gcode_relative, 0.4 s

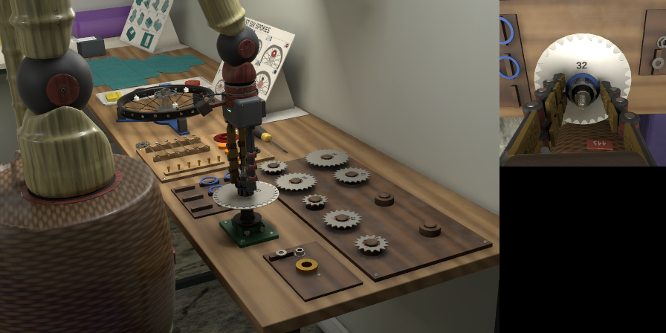R 381 50 929, -1 0 -100, 9 -100 0, 44. Camera -1 -1190 1487, 28 88 -38, 94 -32 -6

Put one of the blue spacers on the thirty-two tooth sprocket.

G91 G1 X-0.5 Y0.2 Z-10.7 A0.0 B0.0 C0.0 S37.8
